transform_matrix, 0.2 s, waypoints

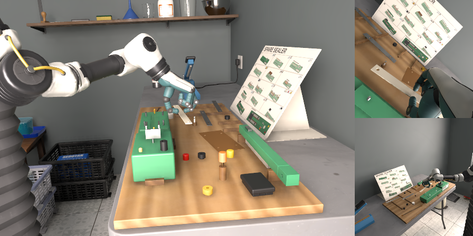R 459 -439 91, 1 0 -100, 72 -70 0, 6, tips 18 32 107, 18 61 108, 6 45 62, -10 43 56, -22 42 51. Base. Camera -225 -922 315, 78 57 -27, 58 -81 -5
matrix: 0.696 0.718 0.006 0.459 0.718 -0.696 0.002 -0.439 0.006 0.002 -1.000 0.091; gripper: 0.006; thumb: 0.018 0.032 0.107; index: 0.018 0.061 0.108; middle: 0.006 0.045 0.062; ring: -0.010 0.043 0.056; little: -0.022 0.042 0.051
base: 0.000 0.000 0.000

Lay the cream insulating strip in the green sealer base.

matrix: 0.706 0.708 0.001 0.432 0.708 -0.706 0.005 -0.385 0.005 -0.003 -1.000 0.101; gripper: 0.000; thumb: 0.018 0.038 0.103; index: 0.019 0.055 0.105; middle: 0.006 0.045 0.063; ring: -0.011 0.042 0.056; little: -0.021 0.040 0.052
